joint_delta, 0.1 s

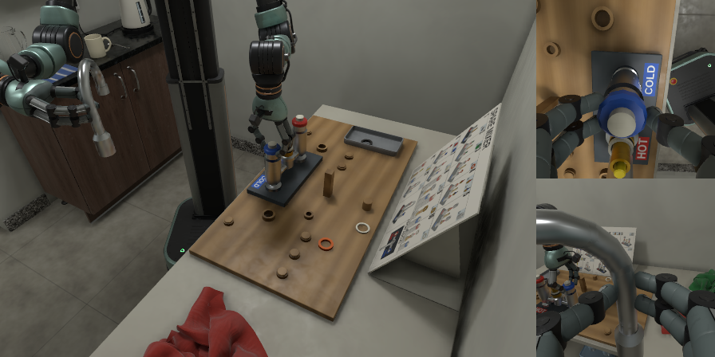R joints 30 3 73 81 -85 14, 602 -34 369, 14 97 -17, 99 -15 0, 13, tips 0 -15 144, 12 15 145, -12 14 145. L joints 4 14 105 14 -108 65, 432 307 162, 1 2 -100, -48 -88 -2, 34, tips 0 24 144, 12 -27 146, -12 -26 146. Torso joints 930. Base. Camera 1230 348 717, -77 -5 -64, -4 100 -3

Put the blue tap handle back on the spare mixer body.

R502499499499499503487t500531482i500471484m500470484 L502501494507497501485t500463481i500533487m500532488 T499 B500500500
